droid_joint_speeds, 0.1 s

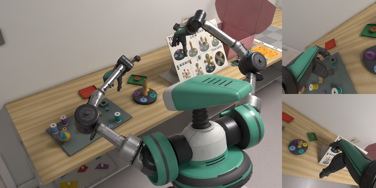R joints 151 41 -84 85 -89 98 -136, 573 -168 323, 0 0 -100, 100 0 0, 96, tips 15 -12 123, 21 106 124, 4 106 125, -13 107 122, -28 104 102. L joints 136 42 -92 97 73 -92 74, 637 173 150, 2 -1 -100, -92 -39 -2, 38, tips 15 -20 124, 24 -73 126, 6 -74 125, -10 -40 66, -21 -39 60. Torso joints 81. Base. Camera -442 521 960, 72 -33 -61, -42 -91 -1

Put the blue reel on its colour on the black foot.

[0.10, -0.04, 0.04, -0.09, 0.02, 0.07, -0.04, 0.00, 0.000, 0.000, 0.000, 0.000, 0.000, 0.000, 0.000, 0.000, 0.000, 0.000, 0.000, 0.000, 0.000, 0.000, 0.000, 0.42, 0.61, -0.36, 0.22, 0.18, 0.24, -0.35, 0.60, 0.000, 0.000, 0.000, 0.000, 0.000, 0.000, 0.000, 0.000, 0.000, 0.000, 0.000, 0.000, 0.000, 0.000, 0.000, -0.029, 0.000, 0.000, 0.00]
